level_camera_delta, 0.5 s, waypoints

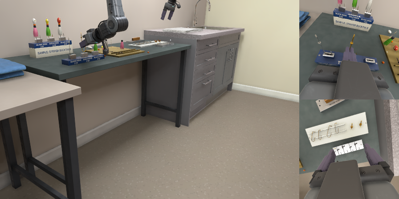R 140 57 2113, -27 94 21, 61 0 80, 94. L -356 185 1312, -75 43 51, 57 0 82, 1. Base. Camera 1099, 1 35 94, 100 -3 0

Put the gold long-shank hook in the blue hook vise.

R500500500 L500511501500500500499
